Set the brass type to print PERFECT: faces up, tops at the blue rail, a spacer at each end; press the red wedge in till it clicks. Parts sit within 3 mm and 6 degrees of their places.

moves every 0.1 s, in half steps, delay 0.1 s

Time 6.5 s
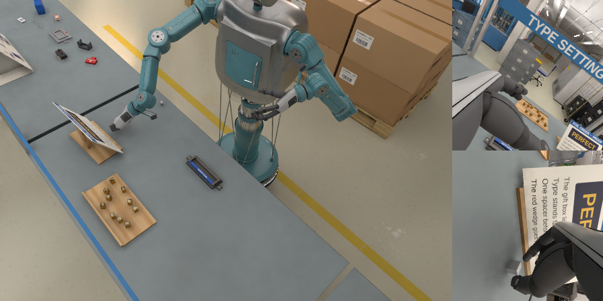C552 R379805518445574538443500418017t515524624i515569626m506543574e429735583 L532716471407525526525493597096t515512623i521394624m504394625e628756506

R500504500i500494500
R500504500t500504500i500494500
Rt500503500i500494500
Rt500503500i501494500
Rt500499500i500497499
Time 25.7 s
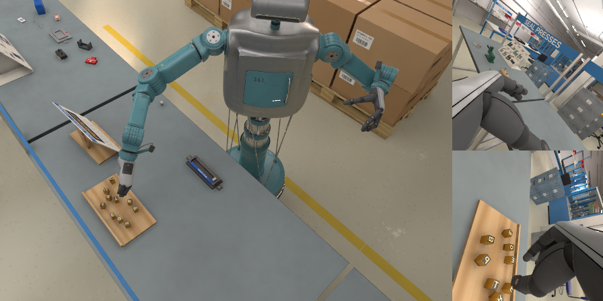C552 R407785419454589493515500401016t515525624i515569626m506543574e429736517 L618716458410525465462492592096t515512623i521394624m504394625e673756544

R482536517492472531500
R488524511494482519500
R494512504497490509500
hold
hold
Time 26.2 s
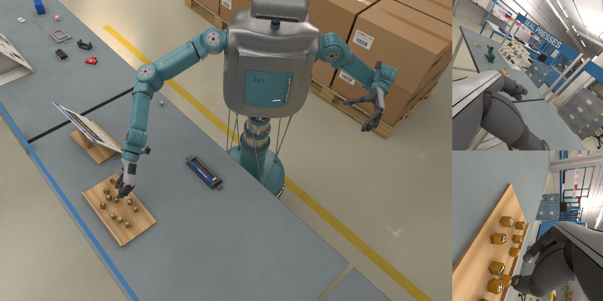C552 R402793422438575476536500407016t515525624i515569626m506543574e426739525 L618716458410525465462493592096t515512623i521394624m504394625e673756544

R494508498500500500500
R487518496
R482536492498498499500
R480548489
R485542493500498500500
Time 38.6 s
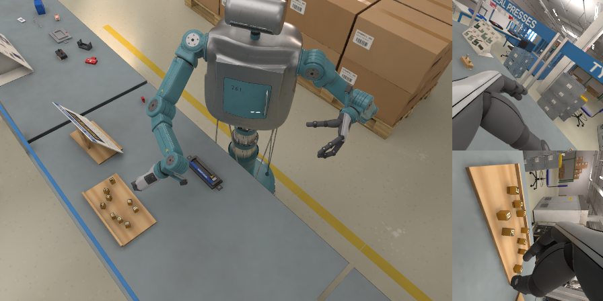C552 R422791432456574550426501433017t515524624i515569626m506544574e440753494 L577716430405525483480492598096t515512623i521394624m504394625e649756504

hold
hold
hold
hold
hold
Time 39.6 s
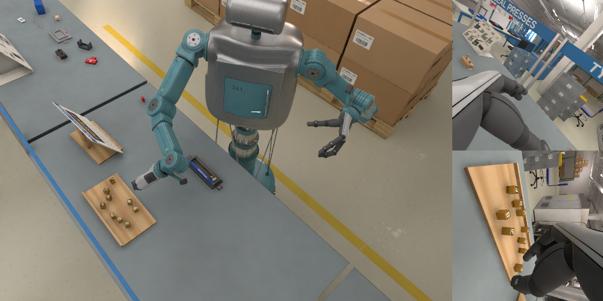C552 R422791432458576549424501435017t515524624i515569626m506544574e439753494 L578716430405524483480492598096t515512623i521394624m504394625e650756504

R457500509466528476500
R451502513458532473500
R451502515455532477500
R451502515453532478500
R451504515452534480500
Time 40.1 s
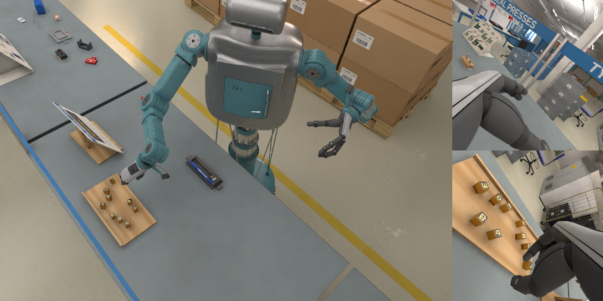C552 R412792434486595529411500455017t515524624i515569626m506544574e430756504 L578716430405524483481493598096t515512623i521394624m504394625e650756504

R453506516451534484500
R454506516451534488500
R454506516451532490500
R456508517449532494500
R458510518449534496500e495528566
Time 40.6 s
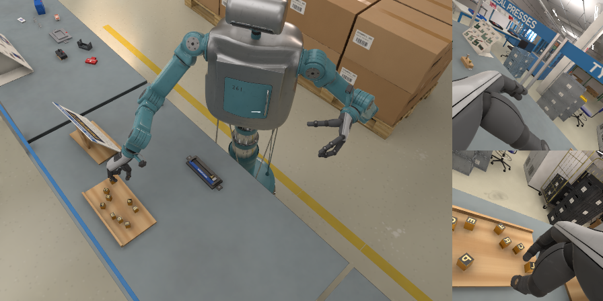C552 R400793437503599485401500484017t515524624i515569626m506544574e425763519 L578716430405524483481492598096t515512623i521394624m504394625e650756504

R460512518448534499500
R461510516449532502500
R466510514454530504500
R471510511462526506500
R483508507475516506500
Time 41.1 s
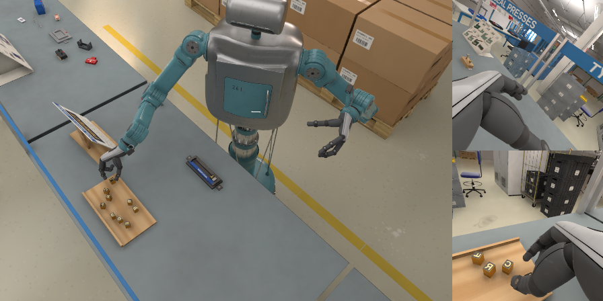C552 R389795439493582443401501513017t515524624i515569626m506544574e426771535 L578716430405524483480493598096t515512623i521394624m504394625e650756504

R492504504488508504500
R496500501496504501500
hold
hold
hold
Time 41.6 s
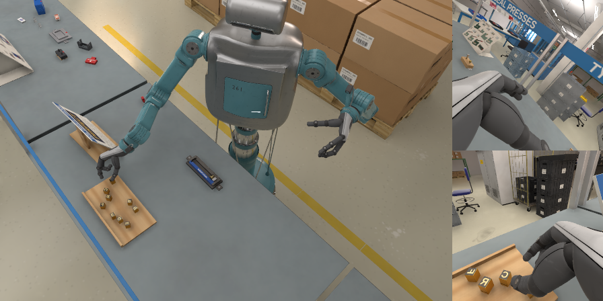C552 R386796440486574434402501521017t515524624i515569626m506544574e429774537 L578716430405525483480493598096t515512623i521394624m504394625e650756504

R499502489
R496506475
R492522461
R491534457499498502500
R493534470
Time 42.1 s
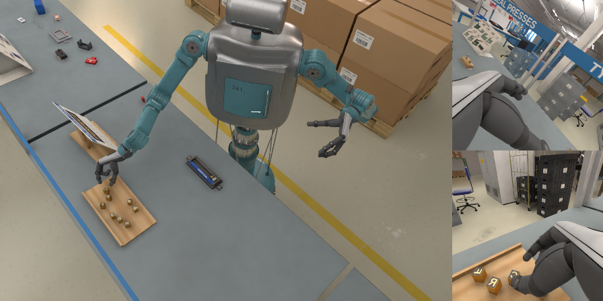C552 R385799434486574434402500521017t515524624i515569626m506544574e430773533 L578716430405525483480493598096t515512623i521394624m504394625e650756504

R497524489
R499512497
hold
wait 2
R501502503t500505500i500494500
R501504503
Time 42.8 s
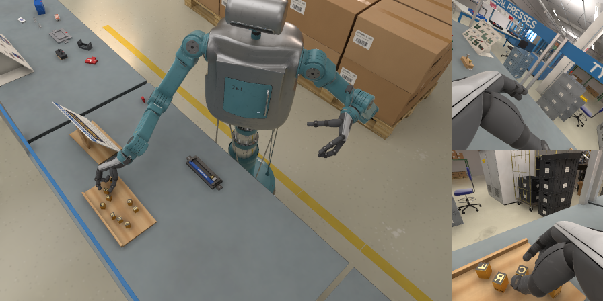C552 R385803431486574434402500521017t515524624i515569626m506544574e432773529 L578716430405525483480493598096t515512623i521394624m504394625e650756504

R499504502i500494500
R500504500t499504500i500494500e493496502
Rt499504500i500494500e493496502
Rt500504500i501494500
Rt501500500i500497499
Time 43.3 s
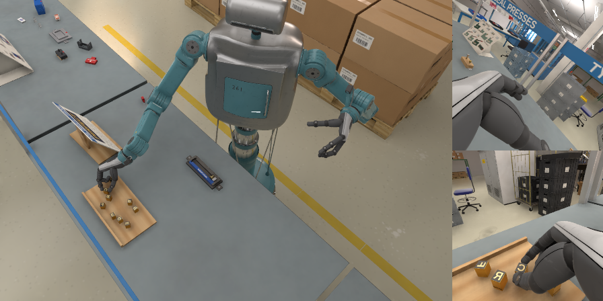C552 R385804432486574434402500521007t515530624i515561626m506544574e431773530 L578716430405525483480492598096t515512623i521394624m504394625e650756504

Rt501504499i501494498m500500499
Rt501506498i501493497m500500497
R500494500t500509498i501493498
R500482500t500508498m500500497
R502464501m500500497
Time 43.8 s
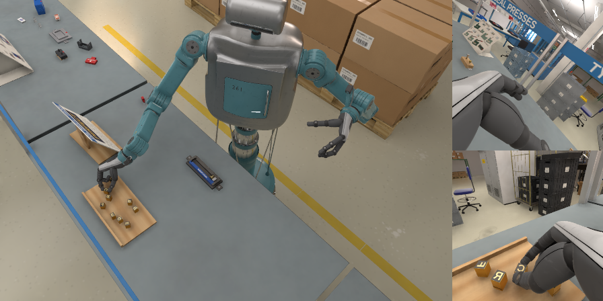C552 R385804432486574434402500521006t515530624i516559625m506544572e431773530 L578716430405525483480492598096t515512623i521394624m504394625e650756504

R508444503500498500500m500500497
R525442506500492500500
R553462511501486498500m500500497
R580484518503478499500
R604496522500472500500e504514550
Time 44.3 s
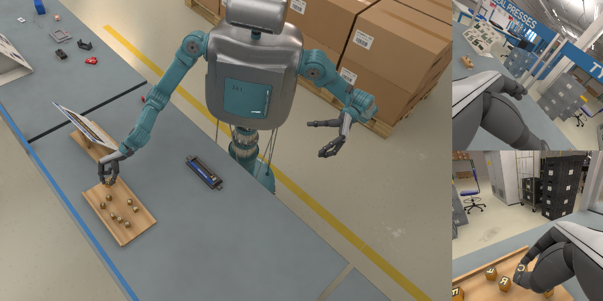C552 R391792433490574433401500515006t515531624i516559626m506544568e429773532 L578716430405525483480493598096t515512623i521394624m504394625e650756504

R618500525500468500500m500500497e505514554
R624502526500466500500e509514549
R627502525500464500500e513514542
R627500525500464500500e513510536
R627500525501466498500e513510530
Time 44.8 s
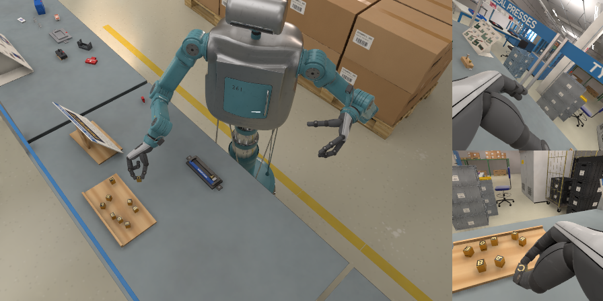C552 R422792440508574434401499487006t515531624i516559626m506544565e432777545 L578716430405524483480492598096t515512623i521394624m504394625e650756504

R627500525501466498500e516510522
R627502523500466500500e519512519
R625500523500466500500e519512513
R625500525501464498500e521512507
R625500525501466498500e525514502
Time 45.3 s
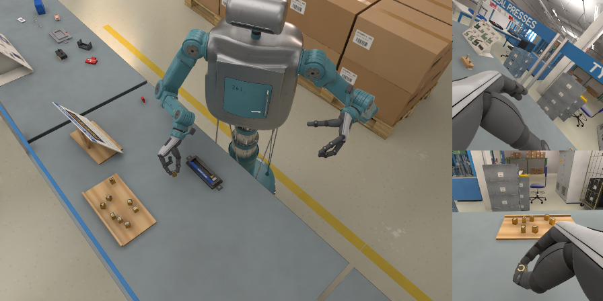C552 R456792447528574439410499457006t515531624i516559626m506544564e436780550 L578716430405525483480493598096t515512623i521394624m504394625e650756504

R617502522501468498500e528512499
R601504519500472500500e527512496
R575514514500478500500e519508500
R544530508500486500500e510506508
R520536504e504502514
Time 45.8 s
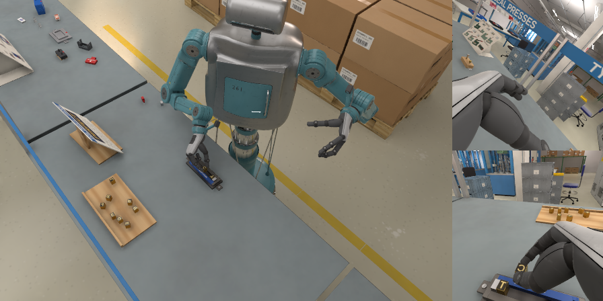C552 R484793453543575449424500435006t515531624i516559626m506544564e443783550 L578716430405524483480492598096t515512623i521394624m504394625e650756504

R506530502
R500518500
R498508499501500498500
hold
R500500500
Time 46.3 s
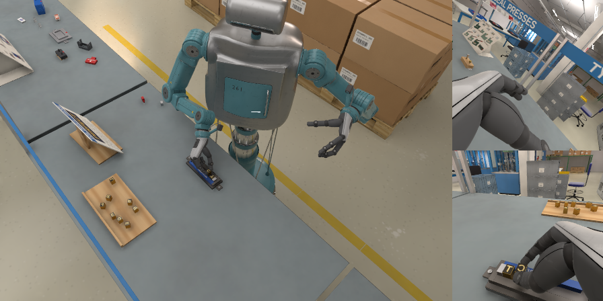C552 R487799453545574450426500433006t515531624i516559626m506544564e444783552 L578716430405525483480493598096t515512623i521394624m504394625e650756504

hold
hold
R503500497500502500500
R506502496498506499500
R506502496
R503502497
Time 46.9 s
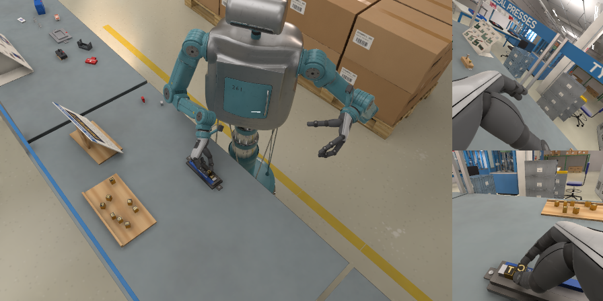C552 R488800452544574449424500435006t515531624i516559626m506544564e446784552 L578716430405525483480492598096t515512623i521394624m504394625e650756504

R501504498
R500506500
R501506498
R501508498
R503510497
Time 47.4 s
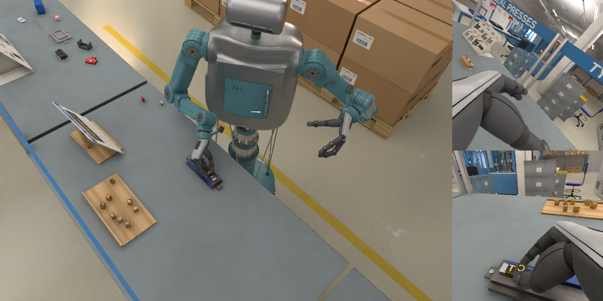C552 R488801452544574449424500435006t515531624i516559626m506544564e447784552 L578716430405525483480493598096t515512623i521394624m504394625e650756504

R503510497
hold
R500502500
hold
hold
Rt502507498
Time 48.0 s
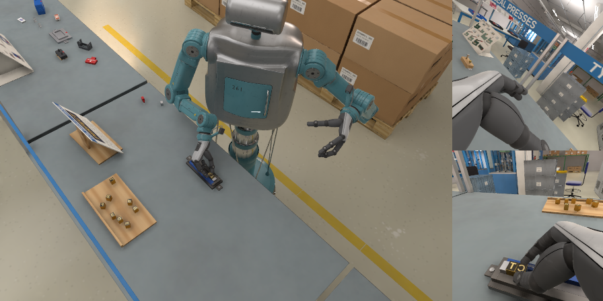C552 R488803452544574449424500435006t515531624i516559626m506544564e447784552 L578716430405525483480493598096t515512623i521394624m504394625e650756504

hold
hold
R501500498502500501500t501503499i501496499
Rt499500500i500499500
R500500500503500503500t500499500i500501500
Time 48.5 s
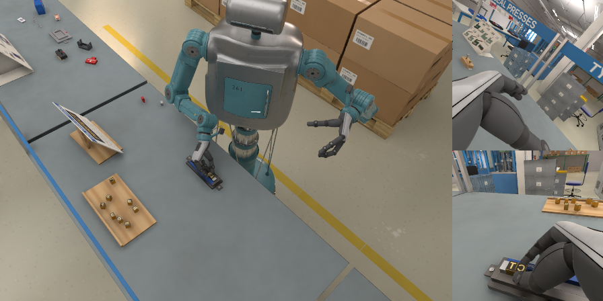C552 R488803452544574449424500435006t515531624i516559626m506544564e447784552 L578716430405525483480493598096t515512623i521394624m504394625e650756504

R502498501t500499500i500502500
Rt500498500i500503500
R500496500t500497500i499503500
R498488499498500499500t500494500i499508500m500499503
R496478499497500497500t500496500m500499505
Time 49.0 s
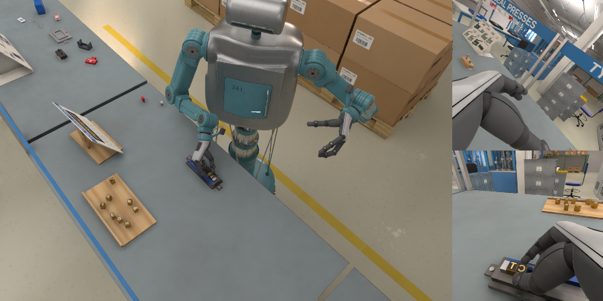C552 R489802452543575450424500435010t515528624i516563626m506544564e448785551 L578716430405525483480492598096t515512623i521394624m504394625e650756504

R489464494497502497500m500500504
R477456486498504499500m500500502e487494477
R453468472500508500500m500500502e477490469
R427486455502512501500m500500502
R407498444500514500500m500500502
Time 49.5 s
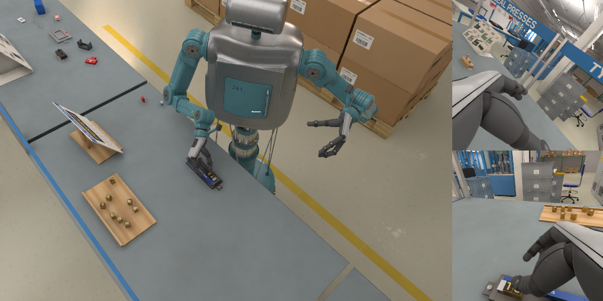C552 R483794448542574447422500438017t515524624i515570626m506543569e445783547 L578716430405524483480493598096t515512623i521394624m504394625e650756504

R396498438500516500500m500500502
R391500434500516500500m500500502e466478463
R391500434500516500500m500500502e467478460
R391500434499518502500m500500502e474478458
R391502434499518502500m500500502
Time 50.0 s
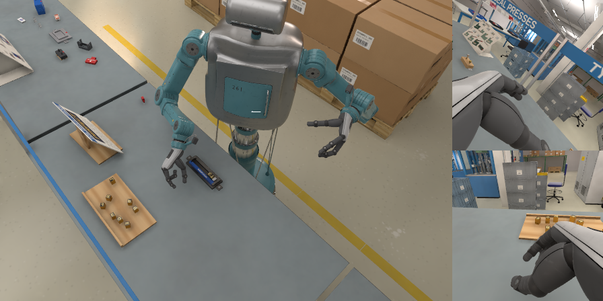C552 R456794431535574442414501449017t515524624i515570626m507543572e437779538 L578716430405525483480493598096t515512623i521394624m504394625e650756504

R391502434499518502500
R393506435500518500500
R393506435500516500500
R395506436499516502500
R407506444499516502500e494468443
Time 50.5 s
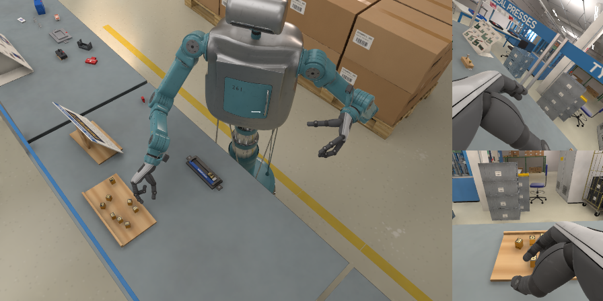C552 R427795414525574438407501463017t515524624i515570626m507543574e433773525 L578716430405525483480493598096t515512623i521394624m504394625e650756504

R425506454500514500500
R451504471
R476502484499504502500
hold
hold
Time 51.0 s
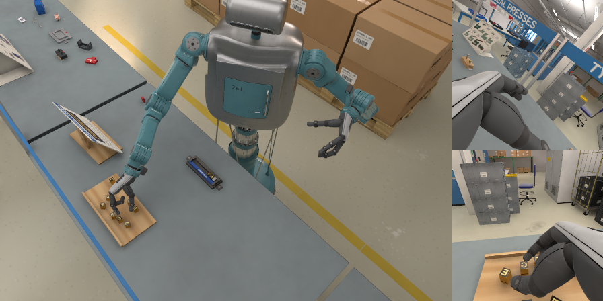C552 R410796403519574436404500472017t515524624i515570626m507543574e432766514 L578716430405525483480492598096t515512623i521394624m504394625e650756504

hold
hold
hold
R501502490
R506506477
R510520463
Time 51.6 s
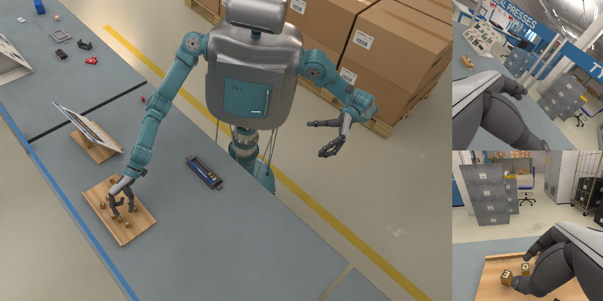C552 R410796401518574435404500472017t515524624i515570626m507543574e433766513 L578716430405525483480493598096t515512623i521394624m504394625e650756504

R513534456500498500500
R508534469
R502524488
R498512499
hold
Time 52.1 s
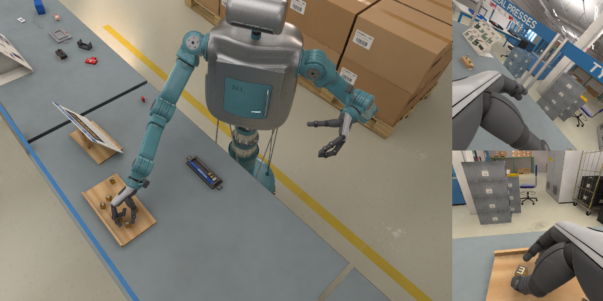C552 R412803394519574436404500471017t515524624i515570626m507543574e438763505 L578716430405525483480492598096t515512623i521394624m504394625e650756504

hold
R503502499t500503500i500495499
R503504499t500505500i500493499
R502504501
R500504500t500504500i500495500
Rt500504500i500496500
